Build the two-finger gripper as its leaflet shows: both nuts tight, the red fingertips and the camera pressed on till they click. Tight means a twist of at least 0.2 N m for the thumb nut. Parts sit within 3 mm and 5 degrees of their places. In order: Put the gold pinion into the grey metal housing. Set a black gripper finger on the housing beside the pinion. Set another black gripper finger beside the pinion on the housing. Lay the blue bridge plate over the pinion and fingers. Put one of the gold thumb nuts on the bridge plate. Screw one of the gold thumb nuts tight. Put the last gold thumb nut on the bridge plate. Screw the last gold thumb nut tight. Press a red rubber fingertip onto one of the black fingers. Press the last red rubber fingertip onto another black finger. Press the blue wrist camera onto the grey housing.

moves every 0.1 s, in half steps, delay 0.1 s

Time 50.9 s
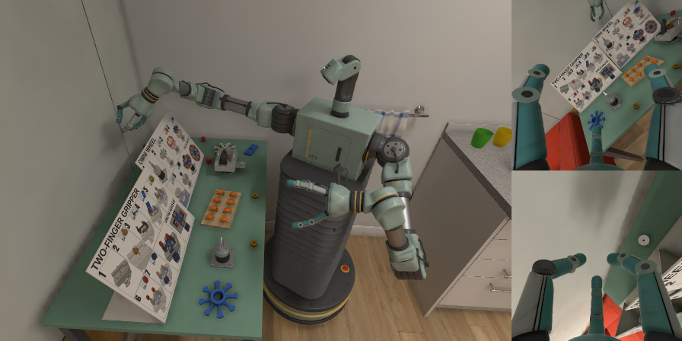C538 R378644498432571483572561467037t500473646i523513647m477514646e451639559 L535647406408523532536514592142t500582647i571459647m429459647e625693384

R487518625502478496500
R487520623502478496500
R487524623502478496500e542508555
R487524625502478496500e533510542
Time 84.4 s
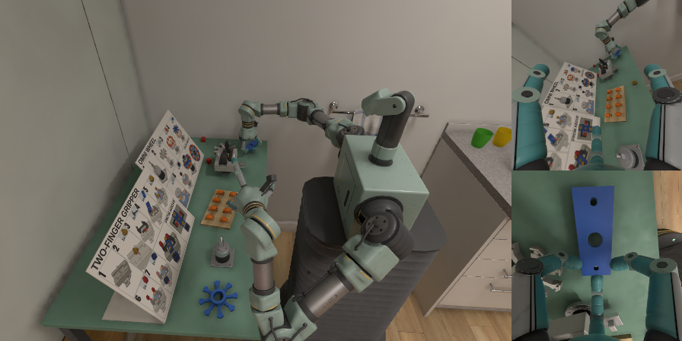C538 R495719571500600500558500419029t500469633i524515632m492505631e565656563 L497647419482523596598514515142t500582647i571459647m429459647e522693330

R497396486502426504500i490488492m505496496
R497406480502416504500
R494422472502410504500
R489434463502408504500
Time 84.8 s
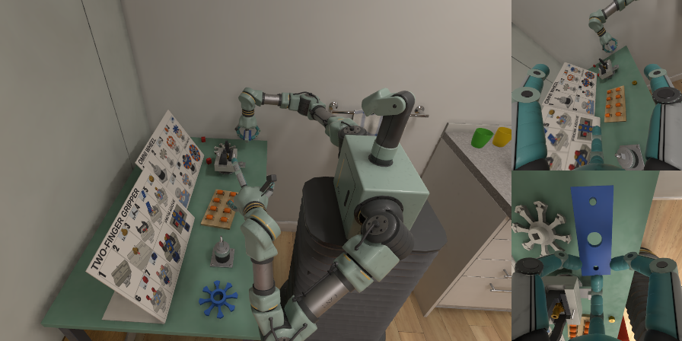C538 R494702568498600500588502452029t500469632i525514632m493504630e566649564 L497647419482523596598514515142t500582647i571459647m429459647e522693330

R485446455502408504500t500510495m504497497
R482456447504408504500
R480462441504408504500
R480468439506412504500
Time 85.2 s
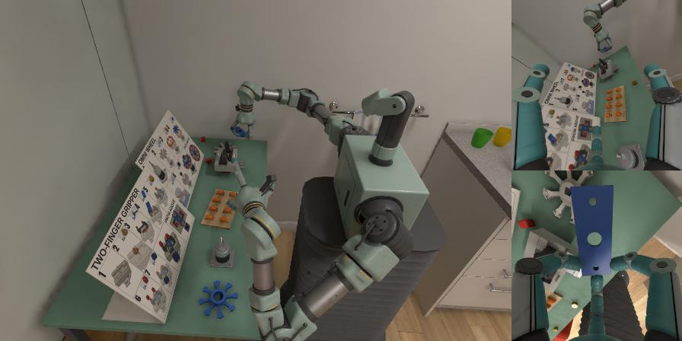C538 R491693560495600500600505508029t500470632i525514632m493505630e564645563 L497647419482523596598514515142t500582647i571459647m429459647e522693330

R482474445504426504500t500509496i489488491m503497498
R487482455504440502500
R487484461502450502500
R489488461502454502500
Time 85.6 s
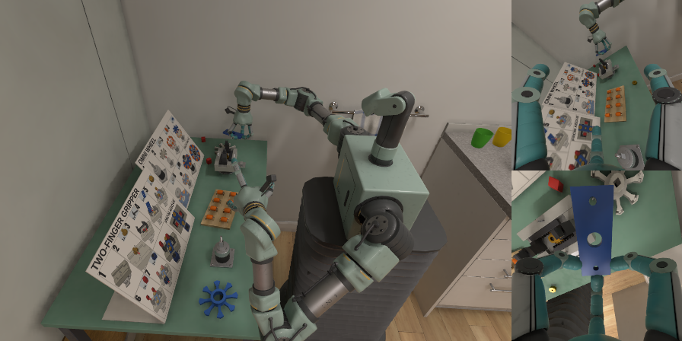C538 R488689551494600500586505551029t500470632i525514632m492505631e561643562 L497647419482523596598514515142t500582647i571459647m429459647e522693330

R487492459502456502500
R487498457504456504500
R485500453504454504500i489487491m502498499
R485504453504458504500
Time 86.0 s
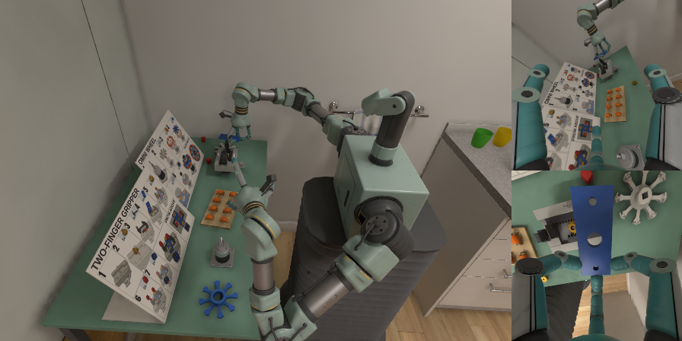C538 R485689544492600500568505573029t500470632i525514632m492505631e557642561 L497647419482523596598514515142t500582647i571459647m429459647e522693330

R489514463502470502500
R492528475
R497536484500494500500
R497538486
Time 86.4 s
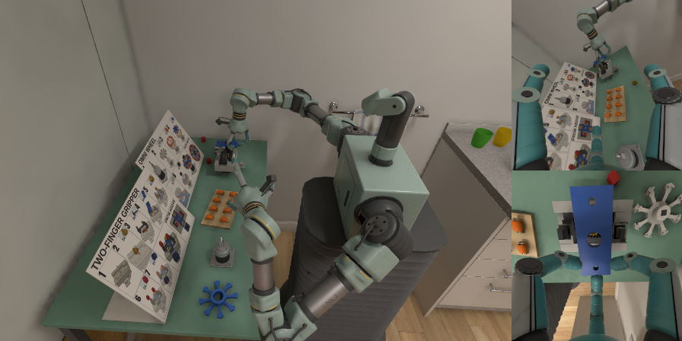C538 R483692538491600500555505584029t500470632i525514632m492505631e555643559 L497647419482523596598514515142t500582647i571459647m429459647e522693330

R499534490
R502528494
R502514498
Rm501498500
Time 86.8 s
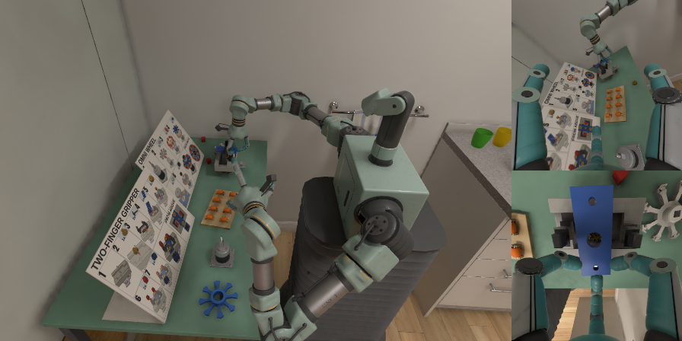C538 R482699537492600500554504584029t500470632i525514632m492505631e554646559 L497647419482523596598514515142t500582647i571459647m429459647e522693330

R502498498
hold
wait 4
R502496500502502498500
R498498500506506496500
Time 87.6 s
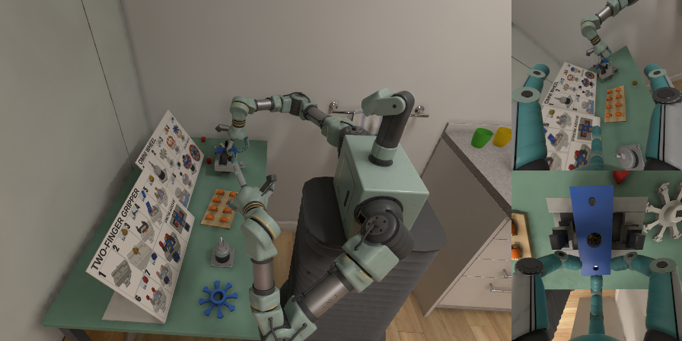C538 R482700537491600500554505584029t500470632i524514632m492504632e554647559 L497647419482523596598514515142t500582647i571459647m429459647e522693330

R496502500506506496500
R498506498
R502508498502502498500
R504510498
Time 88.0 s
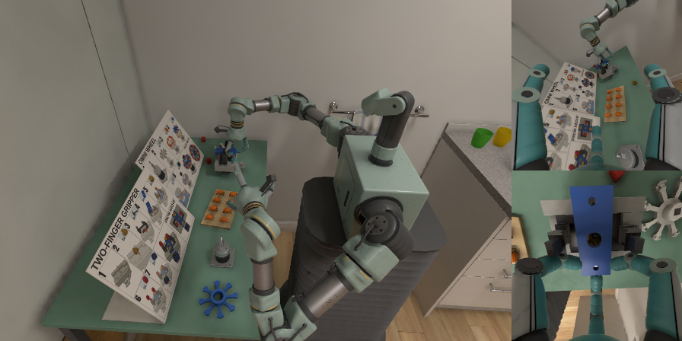C538 R481701537494600503556501583029t500470632i525514632m492504632e552647558 L497647419482523596598514515142t500582647i571459647m429459647e522693330

R502510498
R502510500
R500510498
R502510498
